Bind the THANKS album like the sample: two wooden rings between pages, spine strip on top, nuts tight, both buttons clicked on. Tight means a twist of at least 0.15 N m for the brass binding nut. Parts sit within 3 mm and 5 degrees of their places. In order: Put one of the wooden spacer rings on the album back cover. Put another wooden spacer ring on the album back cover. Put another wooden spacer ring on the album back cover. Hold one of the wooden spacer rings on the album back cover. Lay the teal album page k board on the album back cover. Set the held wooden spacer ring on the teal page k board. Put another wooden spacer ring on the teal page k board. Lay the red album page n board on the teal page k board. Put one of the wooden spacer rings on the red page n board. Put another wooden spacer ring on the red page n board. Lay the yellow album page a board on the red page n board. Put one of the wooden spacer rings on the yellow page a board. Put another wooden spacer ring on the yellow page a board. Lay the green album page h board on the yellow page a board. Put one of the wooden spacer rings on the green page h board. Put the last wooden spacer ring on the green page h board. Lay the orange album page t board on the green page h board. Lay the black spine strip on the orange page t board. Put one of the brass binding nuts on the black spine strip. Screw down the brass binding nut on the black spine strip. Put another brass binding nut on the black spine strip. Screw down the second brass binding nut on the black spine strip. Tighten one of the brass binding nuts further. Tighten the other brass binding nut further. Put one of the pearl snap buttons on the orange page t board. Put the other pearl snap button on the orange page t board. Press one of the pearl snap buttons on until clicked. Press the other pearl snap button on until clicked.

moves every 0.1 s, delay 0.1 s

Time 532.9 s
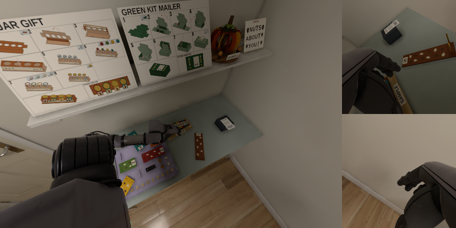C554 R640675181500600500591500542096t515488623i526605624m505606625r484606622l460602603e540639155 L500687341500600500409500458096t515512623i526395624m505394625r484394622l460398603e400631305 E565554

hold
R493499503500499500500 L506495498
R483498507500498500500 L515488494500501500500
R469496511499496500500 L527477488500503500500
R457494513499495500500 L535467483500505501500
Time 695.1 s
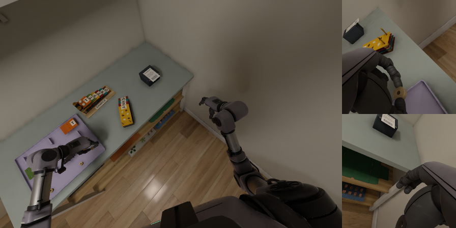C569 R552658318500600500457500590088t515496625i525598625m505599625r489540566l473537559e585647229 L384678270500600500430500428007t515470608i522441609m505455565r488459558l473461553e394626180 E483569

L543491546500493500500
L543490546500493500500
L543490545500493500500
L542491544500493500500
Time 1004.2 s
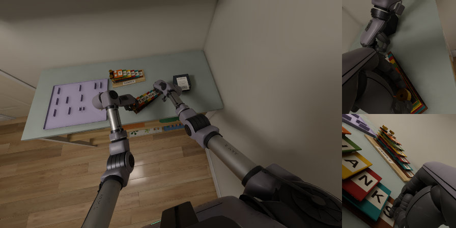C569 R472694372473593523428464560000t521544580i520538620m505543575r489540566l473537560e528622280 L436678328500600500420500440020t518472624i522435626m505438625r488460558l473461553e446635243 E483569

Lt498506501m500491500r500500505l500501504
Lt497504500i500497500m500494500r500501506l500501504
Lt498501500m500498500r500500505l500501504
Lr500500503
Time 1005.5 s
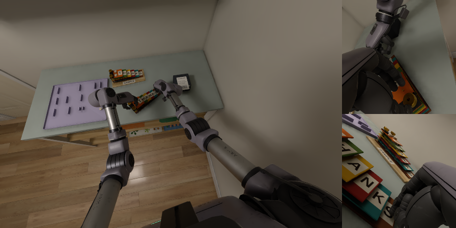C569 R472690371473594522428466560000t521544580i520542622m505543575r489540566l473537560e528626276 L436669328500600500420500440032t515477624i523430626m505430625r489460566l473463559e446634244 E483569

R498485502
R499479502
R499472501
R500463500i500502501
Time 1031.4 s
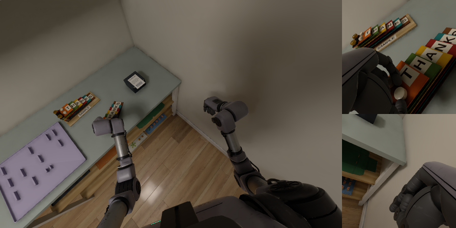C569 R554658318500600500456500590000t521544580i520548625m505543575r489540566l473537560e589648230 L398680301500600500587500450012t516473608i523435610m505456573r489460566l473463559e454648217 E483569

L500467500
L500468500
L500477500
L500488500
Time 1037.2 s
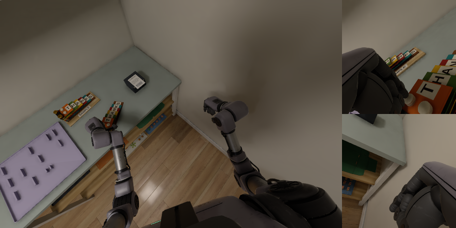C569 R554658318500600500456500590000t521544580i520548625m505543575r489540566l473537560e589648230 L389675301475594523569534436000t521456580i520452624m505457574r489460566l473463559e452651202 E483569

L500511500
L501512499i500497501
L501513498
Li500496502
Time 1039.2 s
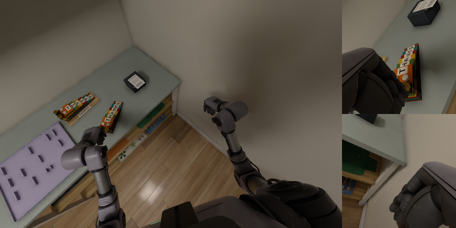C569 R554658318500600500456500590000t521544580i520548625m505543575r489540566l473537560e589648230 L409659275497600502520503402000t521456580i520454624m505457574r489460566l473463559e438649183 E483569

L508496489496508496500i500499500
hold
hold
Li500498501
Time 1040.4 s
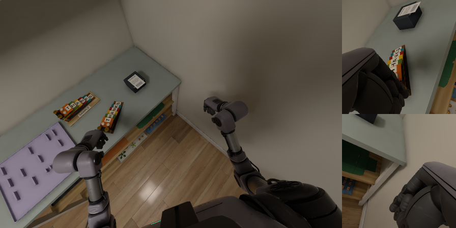C569 R554658318500600500456500590000t521544580i520548625m505543575r489540566l473537560e589648230 L411658273500600500515500401000t521456580i520453624m505457574r489460566l473463559e433648181 E483569

hold
hold
hold
hold
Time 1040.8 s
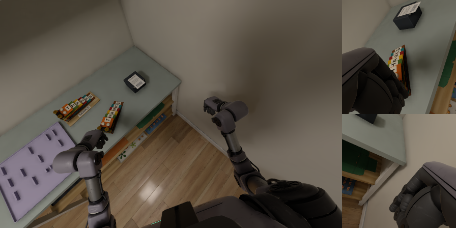C569 R554658318500600500456500590000t521544580i520548625m505543575r489540566l473537560e589648230 L411658273500600500515500401000t521456580i520453624m505457574r489460566l473463559e433648181 E483569

done
